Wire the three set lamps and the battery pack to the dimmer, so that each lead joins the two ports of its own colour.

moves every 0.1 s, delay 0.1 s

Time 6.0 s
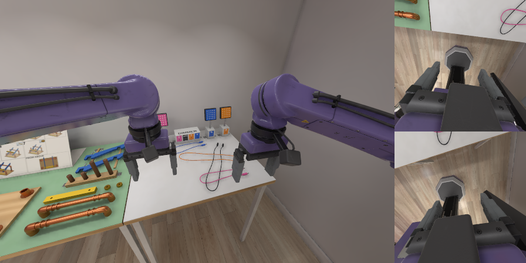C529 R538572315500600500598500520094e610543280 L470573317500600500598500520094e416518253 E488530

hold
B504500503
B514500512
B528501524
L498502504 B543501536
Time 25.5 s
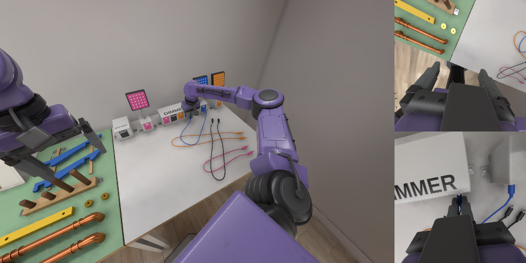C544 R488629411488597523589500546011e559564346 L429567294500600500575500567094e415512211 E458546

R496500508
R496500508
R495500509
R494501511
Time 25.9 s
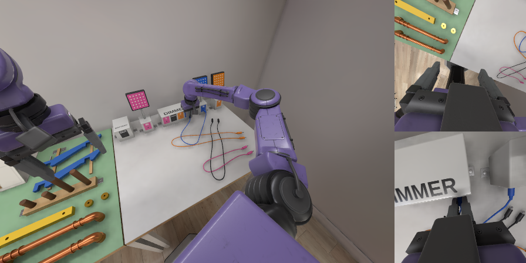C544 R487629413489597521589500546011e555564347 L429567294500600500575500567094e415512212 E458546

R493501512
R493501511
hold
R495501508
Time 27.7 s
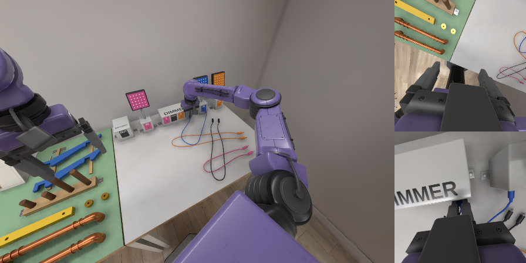C544 R487629413488596523589500546011e557563346 L429567294500600500575500567094e415512211 E458546

hold
hold
R500499500
R502497499500501500500
R510488495499506500500
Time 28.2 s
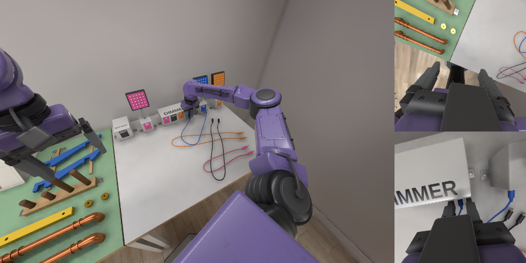C544 R487629413488596523589500546028e557563346 L429567294500600500575500567094e415512211 E458546

R521478490499512500500
R538475489500519500500
R552479491500523500500
R563491497500525500500 L500499499
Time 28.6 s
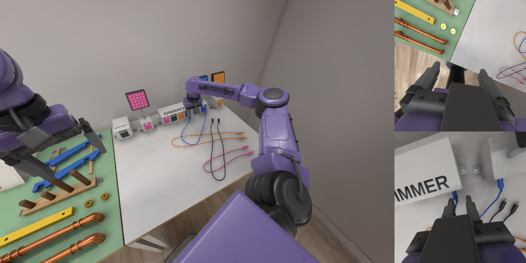C544 R495622410492596525595500532028e567561343 L429567294500600500575500567094e415512211 E458546

R565502501499526500500
R561514504499525500500 L500500500
R552521504499522500500
R537524503500518499500
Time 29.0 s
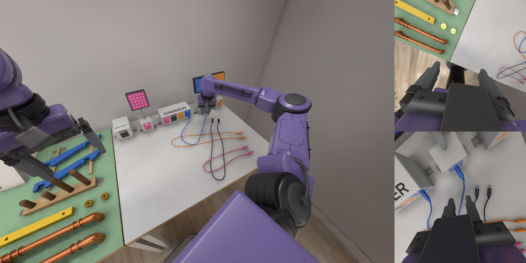C544 R514622410498597526600501506028e577564338 L429567294500600500575500567094e415512211 E458546

R522522502500513499500
R509516501
hold
R501502500
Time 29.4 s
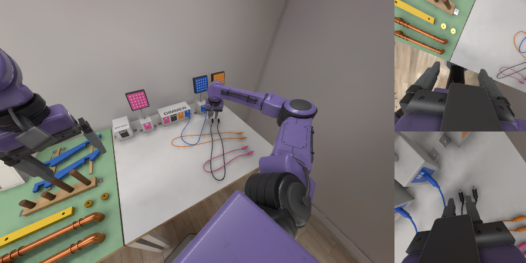C544 R524630411503597526599500488028e581567336 L429567294500600500575500567094e415512211 E458546

hold
hold
hold
hold
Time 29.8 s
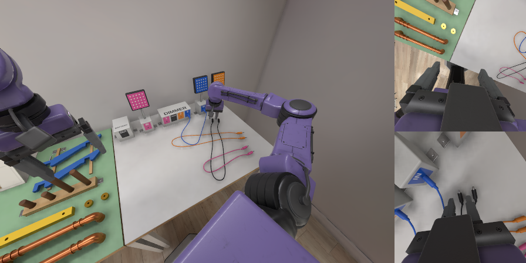C544 R525630411503597526599500488028e581568336 L429567294500600500575500567094e415512211 E458546

hold
hold
R499499500
hold
hold
R499500500 L500500500
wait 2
R500511500500498500500
R500520500500495500500
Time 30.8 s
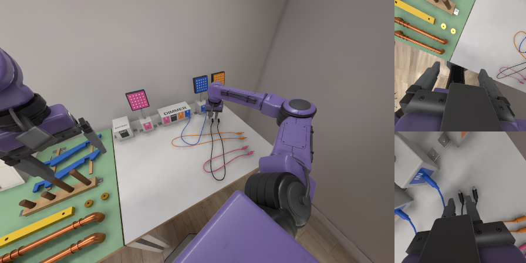C544 R524630411503597526599500488028e580567337 L429567294500600500575500567094e415512211 E458546

R501523499500495500500
R500517500
R500509500
hold
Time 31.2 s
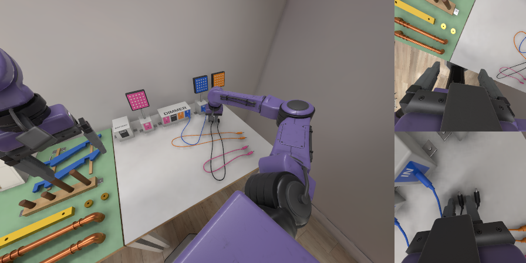C544 R524637411502597526600500493028e580568337 L429567294500600500575500567094e415512211 E458546

hold
hold
hold
R500500499500500500472
hold
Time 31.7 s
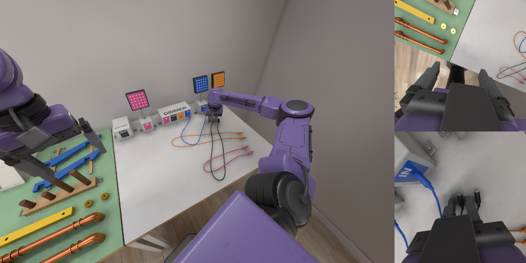C544 R524638411502597526600500493011e580568337 L429567294500600500575500567094e415512211 E458546

hold
hold
R500490500500498500500
R500472500500495500500
R492456497500490500500e505499497
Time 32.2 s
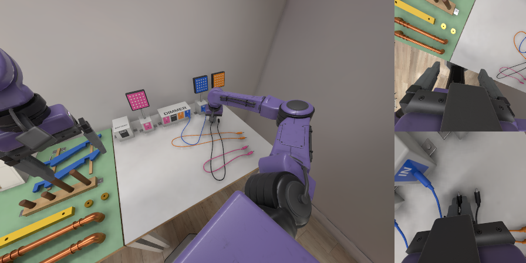C544 R524636411502597526600500494011e581568336 L429567294500600500575500567094e415512211 E458546

R476451492500487500500
R457461486500485500500
R439477482500485500500
R430490479500485500500
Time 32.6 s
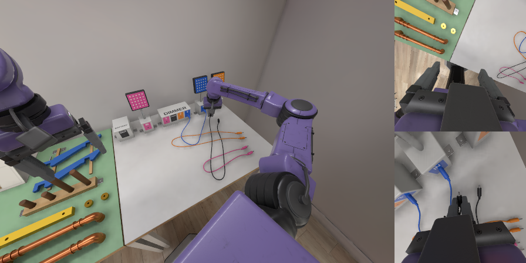C544 R518623409498597526600500507011e580567337 L429567294500600500575500567094e415512211 E458546

R427498478500485500500 L499500500
R428500478500484500500
R428500477500484501500e456488513
R431505482500485501500e453493512
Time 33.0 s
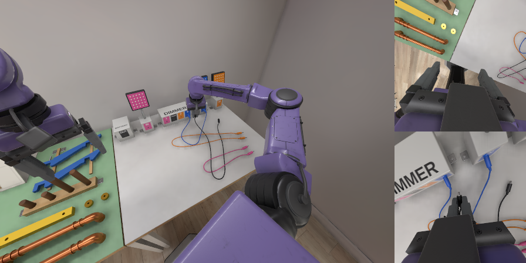C544 R490620401494597525596499527011e563559343 L429567294500600500575500567094e415512211 E458546

R438515489500486501500e455500510 L500500500
R453523499500488501500e461505508
R470526505500491501500e472510506 L500500500
R485520508501494501500
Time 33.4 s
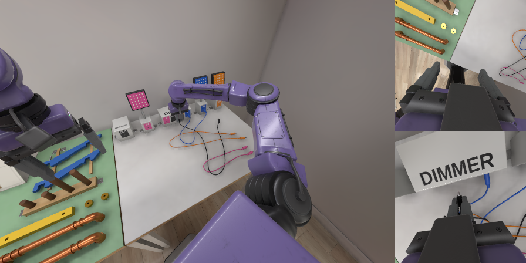C544 R470625397489597523590500543011e549559347 L429567294500600500575500567094e415512211 E458546

R495512506
hold
R500500500500500500500
hold
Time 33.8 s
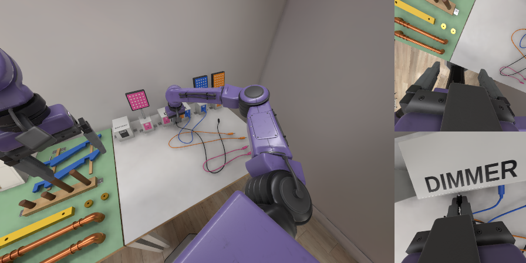C544 R467629399488596523589500546011e547561347 L429567294500600500575500567094e415512211 E458546

R500500500
hold
hold
hold
R501499500 L500500500
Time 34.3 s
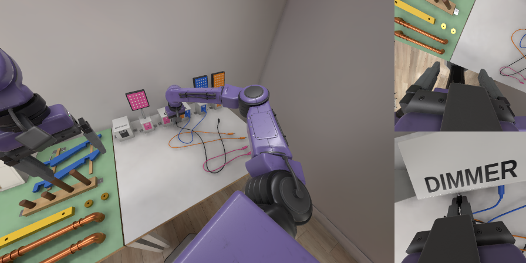C544 R468629399488597523589500546011e547561347 L429567294500600500575500567094e415512211 E458546

R500499502
R499499504
R498500506
R497500506
R497500506
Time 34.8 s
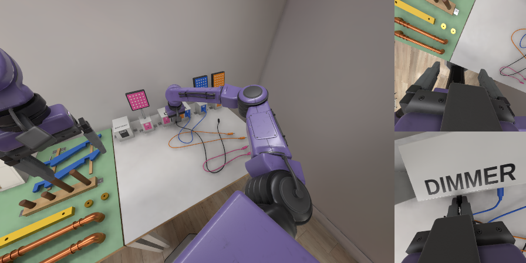C544 R467629400488597523589500546011e546561347 L429567294500600500575500567094e415512211 E458546

R497500506
R496500507
R495500508
R494500509
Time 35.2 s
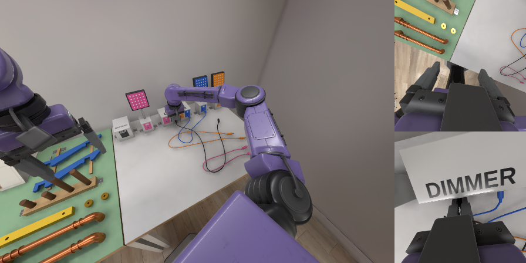C544 R466629402488597522589500546011e544561348 L429567294500600500575500567094e415512211 E458546

R495500509
R494500509
R494500510
R495500509
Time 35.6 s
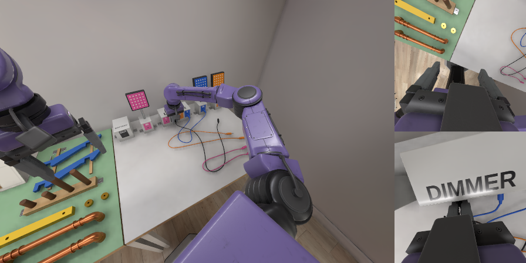C544 R466629403489597521589500546011e541562349 L429567294500600500575500567094e414512212 E458546

R496500507 L497502503
R497500504
R498500502
R499500500
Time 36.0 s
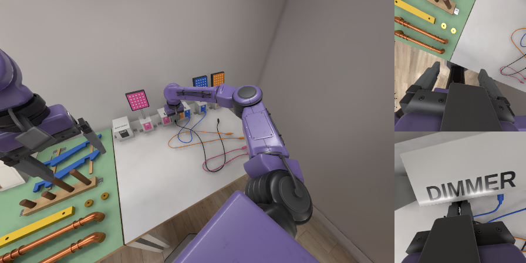C544 R466629403489597522589500546011e542561348 L429567294500600500575500567094e414512211 E458546

R500500498
hold
R500500498 L500500500
hold
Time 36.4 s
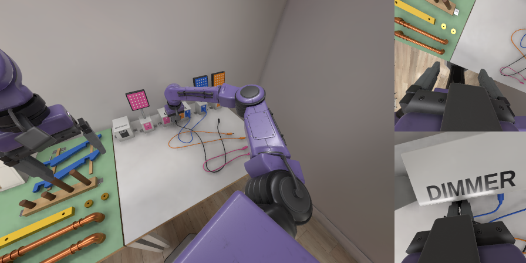C544 R467629402488597523589500546011e544561347 L429567294500600500575500567094e415512211 E458546

hold
R500500498500500500517
hold
hold
hold
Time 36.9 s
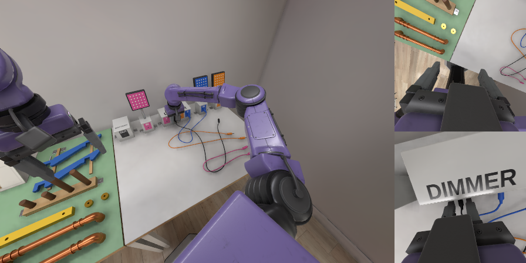C544 R467629402488596523589500546028e544561347 L429567294500600500575500567094e415512211 E458546

hold
Re496492499
Re492481496
Re488471493
Re485470492
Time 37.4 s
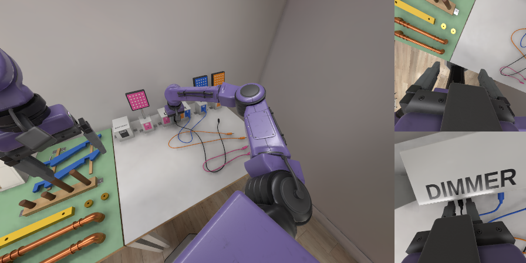C544 R466629402488597523589500546028e542556346 L429567294500600500575500567094e415512211 E458546

Re483471491
Re482473490
Re480473488
R500500500e478475487
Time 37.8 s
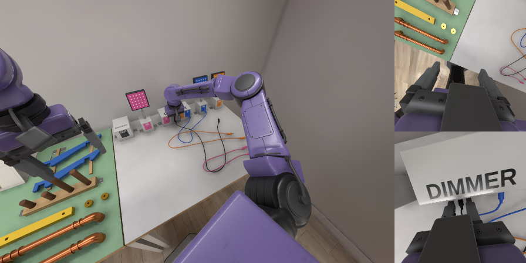C544 R466629402488597523589500546028e538548344 L429567294500600500575500567094e415512211 E458546

Re476477486 L500500500
Re475480485
Re474482485
Re474484484
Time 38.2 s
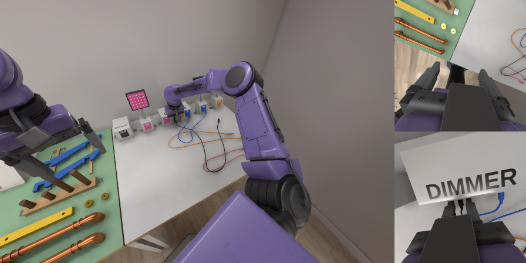C544 R466629402488597523589500546028e528539338 L429567294500600500575500567094e415512211 E458546

Re474486484
R501498499500501500500e474488484
R509490492500509500500e481480479
R520480484500521500500
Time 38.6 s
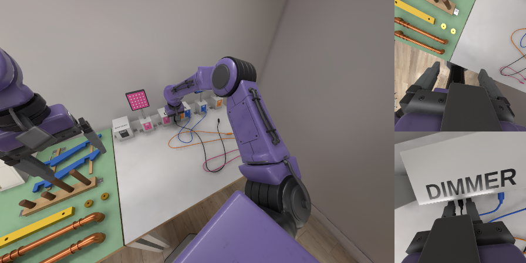C544 R467629402488597523589500545028e519533332 L429567294500600500575500567094e415512211 E458546

R540479479500533500500
R556485478499542500500
R567494480499546500500
R571499482499548500500
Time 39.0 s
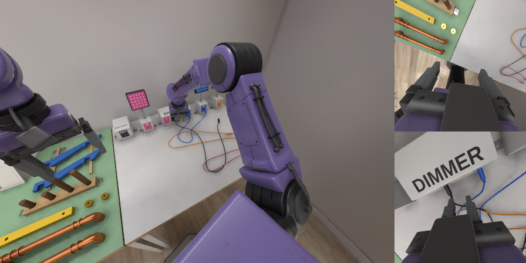C544 R480623395497596526600501508028e519521321 L429567294500600500575500567094e415512211 E458546

R572501483499548499500
R572501483499548499500
R572501484499548499500
R572501485499548499500
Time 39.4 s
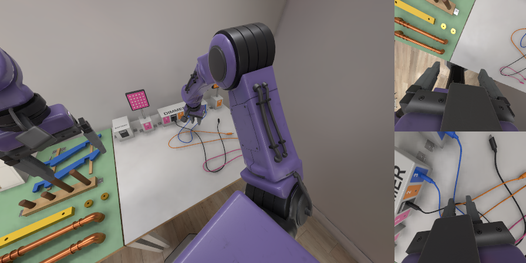C544 R502623390510597524591501459028e517517314 L429567294500600500575500567094e415512211 E458546

R572501486499548499500
R572502487499547499500
R568507488500544499500
R562513489500541499500e506507515
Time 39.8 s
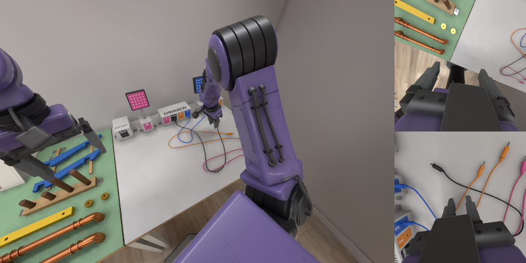C544 R527623385521597514555500416028e517516312 L429567294500600500575500567094e415512211 E458546

R546518492500533500500e505510518
R531520495499524500500e503512518
R515515498500513500500e499510512
R506508499500506499500e499505506
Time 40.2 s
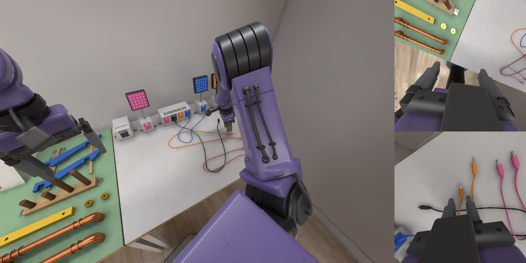C544 R545629382525597503513500401028e518520319 L429567294500600500575500567094e415512211 E458546

Re499501501
hold
hold
hold
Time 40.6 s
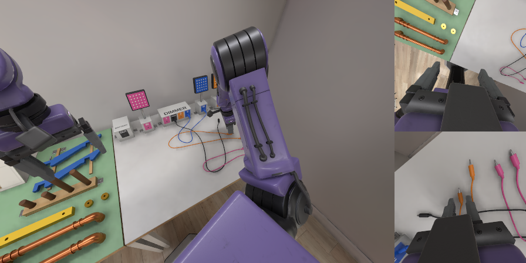C544 R546630382526597503510500400028e518521320 L429567294500600500575500567094e415512211 E458546

R500500500
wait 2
R500510500
R500519501
R500523501
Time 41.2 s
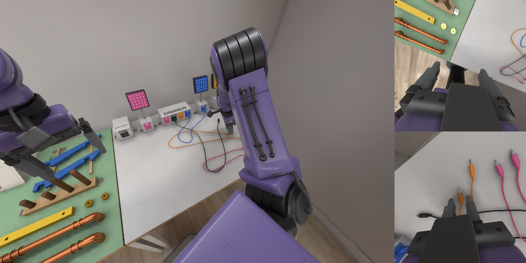C544 R546633382526597503510500400028e518522321 L429567294500600500575500567094e415512211 E458546

R500517501
R500509500
R500503499
hold
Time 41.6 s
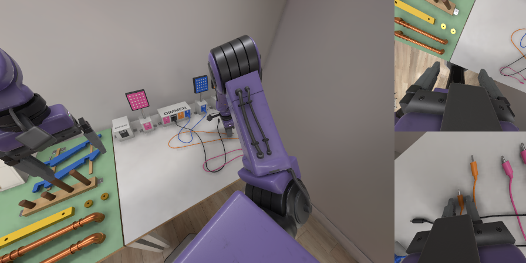C544 R546637382526597503510500400028e518524323 L429567294500600500575500567094e415512211 E458546

hold
hold
R500500500500500500472
hold
hold
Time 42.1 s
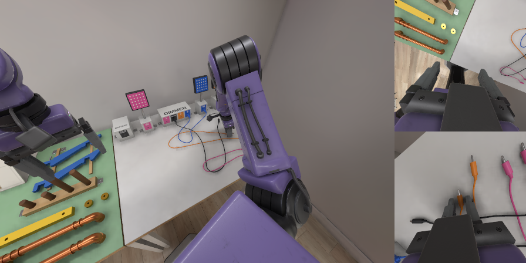C544 R546637382526597503510500400011e518524323 L429567294500600500575500567094e415512211 E458546

hold
R498498500500498500500
R491487501500489500500
R481474501500477500500
R465467504500465500500
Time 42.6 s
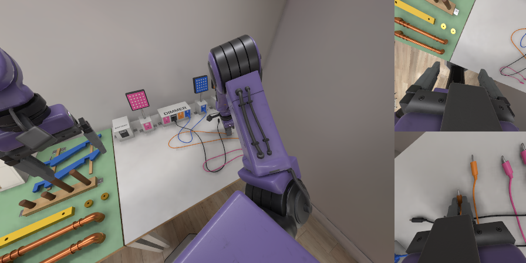C544 R545637382526597503513500401011e518523322 L429567294500600500575500567094e415512211 E458546

R451468506500458500500
R441474509500454500500
R437480511500453500500
R437486513500453500500
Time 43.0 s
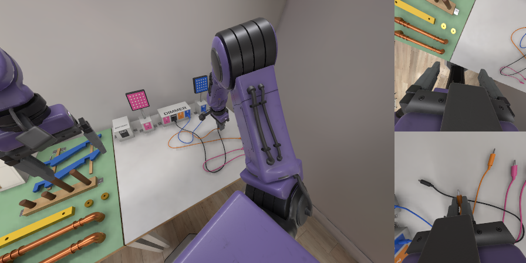C544 R528625385521597516562500421011e519515313 L429567294500600500575500567094e415512211 E458546

R437490514500453500500
R438494515500453501500
R437497517500453501500e516507519
R438501519500453501500
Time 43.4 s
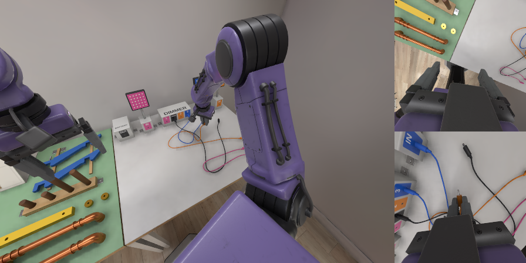C544 R509622389511597524592499461011e521515313 L429567294500600500575500567094e415512211 E458546

R440505522500454500500
R446511524500457501500
R454516525500461501500
R468518523500469501500
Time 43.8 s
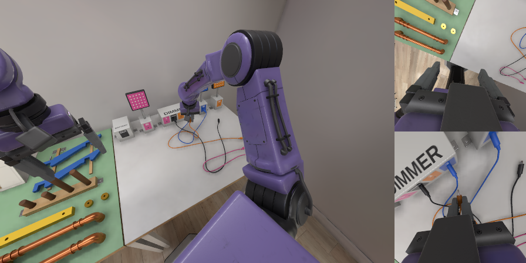C544 R486624397495597525598499521011e526524326 L429567294500600500575500567094e415512211 E458546

R480517519500477501500
R492511512500487501500
R497506505
R500501501
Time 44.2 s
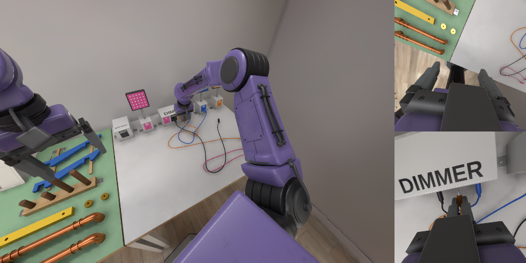C544 R479629403488597522589500546011e527531333 L429567294500600500575500567094e415512211 E458546

hold
hold
R500500500
hold
hold
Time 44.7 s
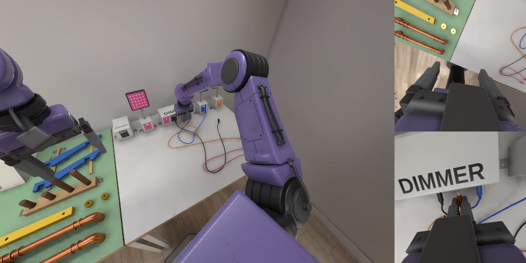C544 R479629403488597523589501546011e527531333 L429567294500600500575500567094e415512211 E458546

R499500501
R498500502
R497501504501500499500
R497501505
R498500506
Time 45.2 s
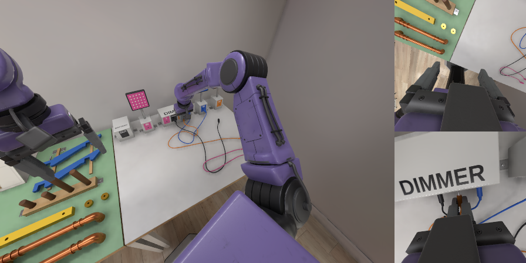C544 R478629404488597523589500546011e526532333 L429567294500600500575500567094e415512211 E458546

R497499506
R496499506
R496499507
R495499507
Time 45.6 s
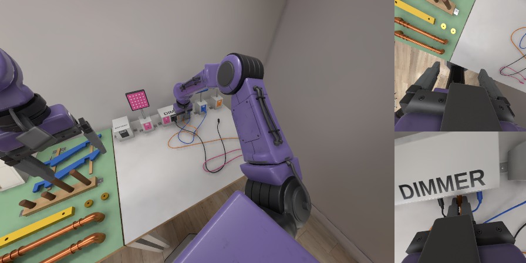C544 R477629406489597523589499546011e525534334 L429567294500600500575500567094e415512211 E458546

R495499507
R495499508
R494499510
R494499510
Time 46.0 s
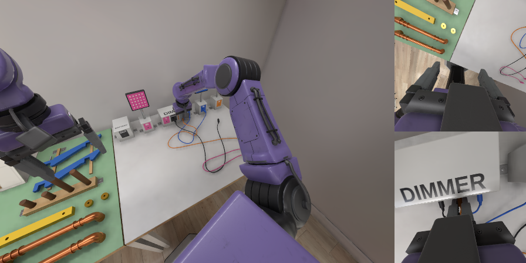C544 R476629408489597522589499546011e524536336 L429567294500600500575500567094e415512211 E458546

R494499510
hold
R495499508
R496499505502500502500
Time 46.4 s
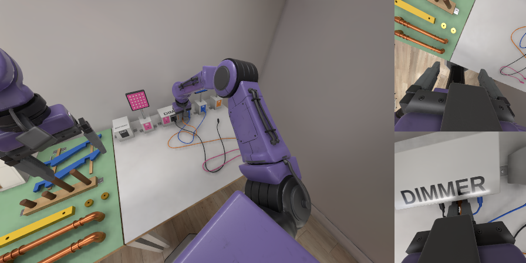C544 R476629409490597521589499546011e523537337 L429567294500600500575500567094e414512212 E458546

R497499503
R498499501 L498501502
R499499499
R500499498
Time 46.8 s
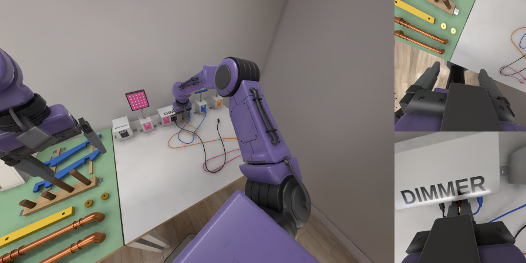C544 R476629407489597522589499546011e524535335 L429567294500600500575500567094e415512211 E458546

hold
hold
R500498498
hold
R500499499500500500500
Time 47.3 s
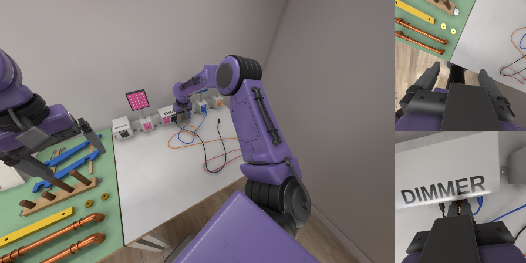C544 R477629407489597523589500546011e525534334 L429567294500600500575500567094e415512210 E458546

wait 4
R500499500
hold
hold
L501500500
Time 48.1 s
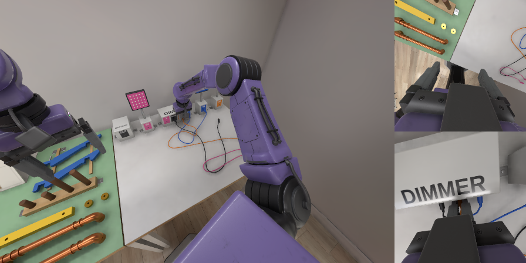C544 R477629407489597523589499546011e525535335 L429567294500600500575500567094e415512211 E458546

R500500500500500500517
hold
hold
R501500499
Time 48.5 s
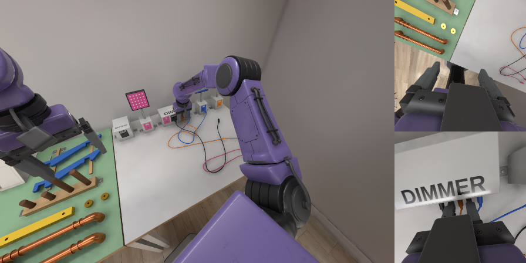C544 R477629407489597523589500546028e525535335 L429567294500600500575500567094e415512211 E458546

R504494497500502500500
R513480491500506500500
R527470488500512501500
R548472492500516500500
R566483499500519500500
